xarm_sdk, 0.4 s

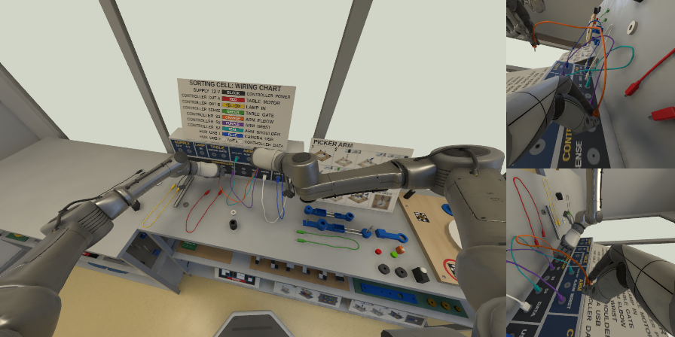R 634 -49 1063, 78 -4 -63, 21 96 20, 0, tips 17 40 134, 18 60 136, 7 48 68, -11 46 60. L 755 143 868, 61 -32 -72, 25 95 -21, 0, tips 17 -40 135, 17 -61 136, 7 -49 67, -12 -47 60. Base. Camera 139 -3 1500, 72 -3 -70, -3 -100 0
right.set_servo_cartesian([633.9, -49.0, 1062.7, 162.3, 48.7, 154.3])
right.set_gripper_position(0)
right.move_thumb(16.8, 39.9, 134.2)
right.move_index(17.7, 60.2, 135.8)
right.move_middle(7.2, 48.4, 67.6)
right.move_ring(-11.0, 46.3, 59.9)
left.set_servo_cartesian([754.7, 143.1, 868.2, -163.8, 41.1, 176.1])
left.set_gripper_position(0)
left.move_thumb(16.7, -39.7, 134.8)
left.move_index(17.2, -61.1, 135.9)
left.move_middle(7.2, -48.6, 67.1)
left.move_ring(-11.6, -47.3, 60.3)
base.move(0.0, 0.0, 0.0)

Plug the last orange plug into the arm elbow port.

right.set_servo_cartesian([634.0, -49.2, 1062.7, 162.3, 48.7, 154.3])
right.set_gripper_position(1)
right.move_thumb(21.8, 72.8, 118.2)
right.move_index(23.6, 26.4, 117.8)
right.move_middle(7.2, 48.4, 67.4)
right.move_ring(-11.0, 45.5, 60.5)
left.set_servo_cartesian([759.1, 142.5, 868.1, -163.8, 42.0, 175.4])
left.move_thumb(21.7, -56.7, 129.4)
left.move_index(20.2, -43.8, 129.1)
left.move_middle(7.1, -48.6, 66.9)
left.move_ring(-11.5, -47.3, 60.4)
base.move(-0.1, 0.0, 0.0)
